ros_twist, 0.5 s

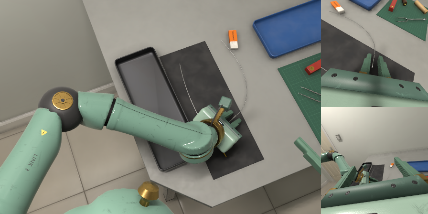R 419 -341 265, 73 68 -7, 68 -74 -1, 110. L 503 -210 17, 54 -50 -68, -68 -74 0, 20. Camera 192 -59 900, 34 5 -94, 11 -99 -1

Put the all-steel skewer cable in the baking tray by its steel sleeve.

right_twist: {linear: {x: 0.000, y: 0.000, z: 0.000}, angular: {x: 0.00, y: 0.00, z: 0.00}}
right_gripper: {position: 0.110}
left_twist: {linear: {x: 0.000, y: 0.002, z: 0.000}, angular: {x: 0.00, y: 0.00, z: 0.00}}
left_gripper: {position: 0.000}
